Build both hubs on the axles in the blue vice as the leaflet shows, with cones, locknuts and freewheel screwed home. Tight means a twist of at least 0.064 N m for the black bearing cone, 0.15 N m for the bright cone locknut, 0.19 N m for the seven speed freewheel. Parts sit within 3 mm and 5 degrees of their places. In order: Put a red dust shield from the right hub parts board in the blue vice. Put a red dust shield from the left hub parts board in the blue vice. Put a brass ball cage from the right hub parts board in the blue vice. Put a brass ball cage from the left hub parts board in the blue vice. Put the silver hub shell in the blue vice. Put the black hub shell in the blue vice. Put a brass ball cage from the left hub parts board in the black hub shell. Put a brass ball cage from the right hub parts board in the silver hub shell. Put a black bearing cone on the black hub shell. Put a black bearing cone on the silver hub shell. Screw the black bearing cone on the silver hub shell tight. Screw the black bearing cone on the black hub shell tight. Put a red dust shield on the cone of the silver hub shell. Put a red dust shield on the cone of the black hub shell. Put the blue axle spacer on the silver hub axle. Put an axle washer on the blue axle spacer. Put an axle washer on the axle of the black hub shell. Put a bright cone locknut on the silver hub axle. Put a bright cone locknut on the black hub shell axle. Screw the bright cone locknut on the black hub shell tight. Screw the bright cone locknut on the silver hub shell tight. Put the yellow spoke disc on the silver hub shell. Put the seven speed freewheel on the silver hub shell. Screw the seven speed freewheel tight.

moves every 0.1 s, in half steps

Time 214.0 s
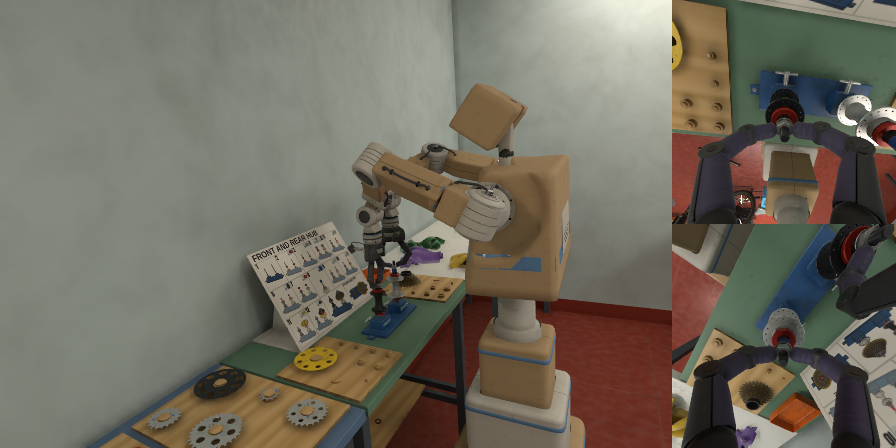C512 R543612594500600500400500497013t500484630i500514631e589525618 L526618566501600500539500592015t500516629i500485631e530518517

R503498501500520500500t500495500i500505500 L504498500500520500500t500505500i500495500
R503498498500458500500t500494500i500506499 L503498498500458500500
R503498498501410502500t500496500i500505500 L502496499500410500500t500502500
R503498498501386502500t500499500i500502500 L502496499500386500500
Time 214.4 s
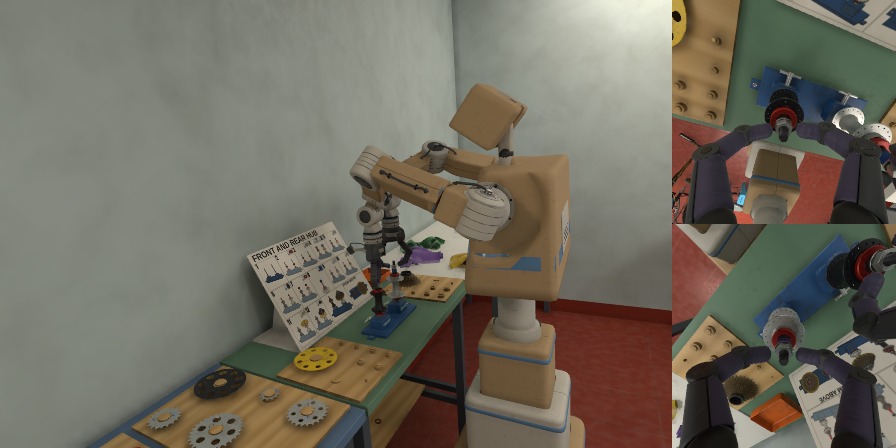C512 R543613594500600500405500468026t500478630i500520630e589523617 L526618567500600500510500599024t500521629i500480631e528520517

R502498499500382500500 L503498498500382500500
R502496499500382500500 L503498498500382500500
R502496499500382500500 L501498497500382500500
R503498498500382500500 L502498499500382500500e494518502
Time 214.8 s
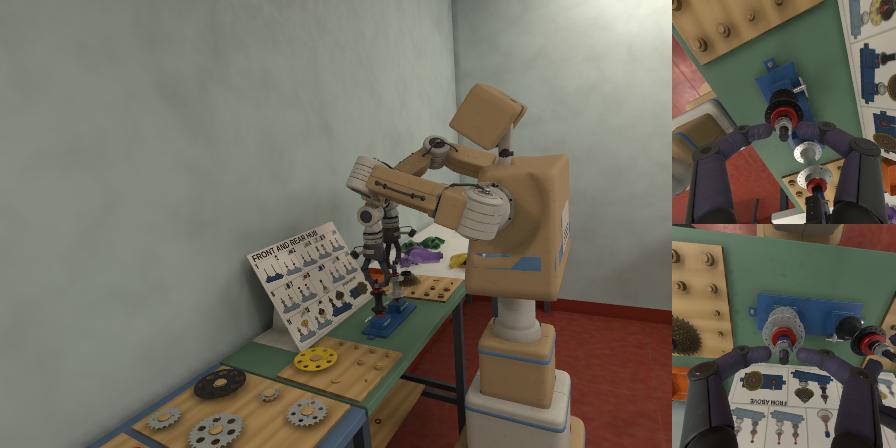C512 R543613594500600500461500408025t500479630i500520630e590519615 L526618566500600501433500574024t500521629i500480631e525525516

R503498498500382500500 L503498498500382500500
R503496501500384500500 L503498498500384500500
R503496501500380500500e501490490 L502498499500380500500e495520503
R502498499500380500500e498500497 L502498499499382498500e503506505
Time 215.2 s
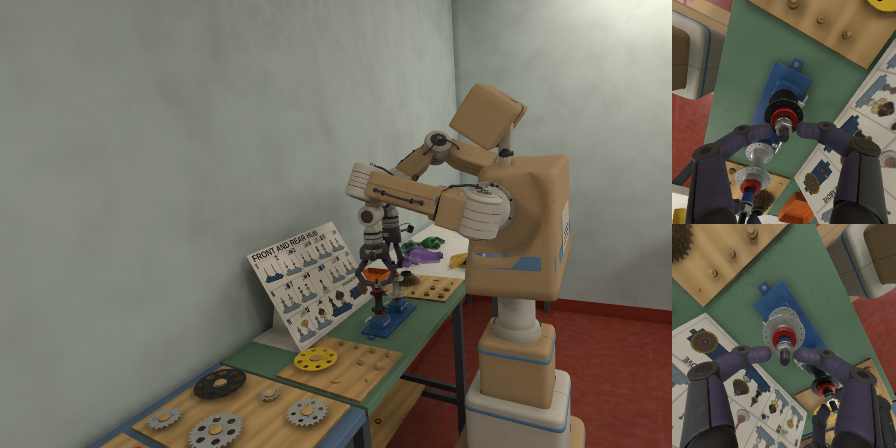C512 R543613594500600500542500409025t500479630i500520630e591516613 L526618567500600501400500499024t500521629i500480631e523528516

R503498498500384500500e497504499 L502498499500384500500
R504498500500384500500e499502498 L502498499500382500500e502500503
R503498501500384500500e499504498 L503498498500382500500e502500503
R502498499500382500500e497506499 L503496498500384500500e503500505
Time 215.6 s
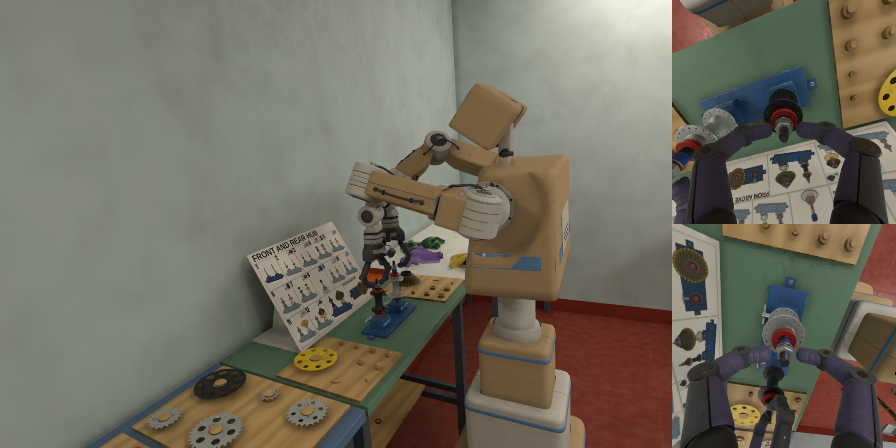C512 R543613594500600500595499470025t500479630i500520630e591516613 L526618566500600500433500425024t500521629i500480631e524528516

R503496498500380500500e497504499 L502496499500382500500e502502503
R502496499501384502500e499502498 L502496499500384500500e502504503
R502498499501382502500t500506500i500495500e499504498 L502498499500382500500t500494501i500505500e502502503
R502498499500380500500e497504499 L503498498500380500500e501504502
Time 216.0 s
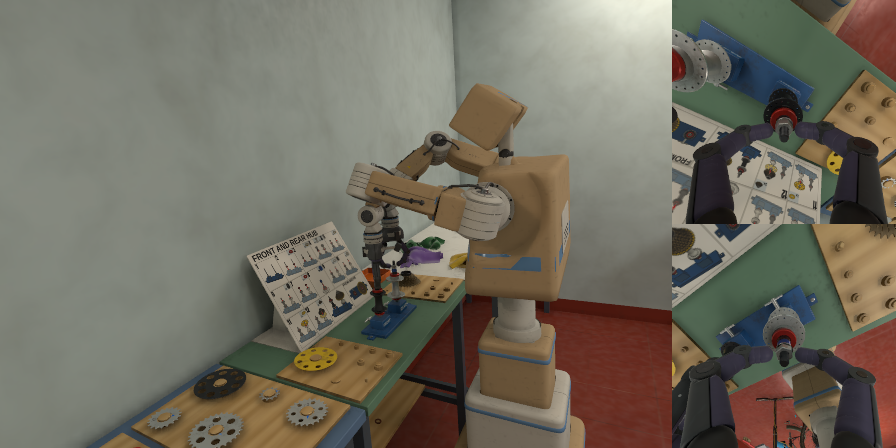C512 R543613594500600500591500542023t500480630i500519631e591516613 L526618567500600499500499400022t500520630i500481631e524528516

R503498498500390500500i500495500 L502496499500390500500t500495500i500505499e501500502
R504498500500430500500t500498500i500499500 L503498498500430500500t500502500i500505500
R504498500500480500500t500503498i500492496 L503498498500480500500t500499498i500505497
R502496499500542500500t500509494i500484490 L503498498500542500500t500492495i500513492
